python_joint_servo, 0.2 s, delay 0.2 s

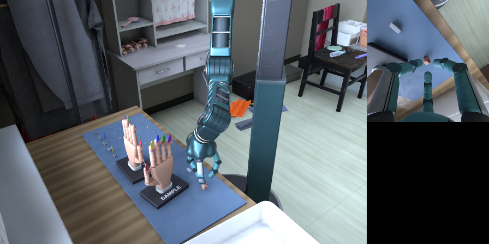R joints -95 36 54 -29 -108 -61, 82 467 62, -9 5 -99, -87 49 11, 27, tips 0 -22 152, 18 11 152, -19 11 153. Torso joints 755. Base. Camera -41 1267 783, 19 -82 -53, -98 -20 -4
arm.servo_j([-1.650, 0.628, 0.944, -0.511, -1.886, -1.063])
arm.gripper.move(0.027)
arm.move_thumb(0.000, -0.022, 0.152)
arm.move_index(0.018, 0.011, 0.152)
arm.move_middle(-0.019, 0.011, 0.153)
torso.move(0.755)
base.move(0.000, 0.000, 0.000)

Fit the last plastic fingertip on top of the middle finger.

arm.servo_j([-1.649, 0.655, 0.794, -0.493, -1.782, -0.996])
arm.move_middle(-0.019, 0.011, 0.152)
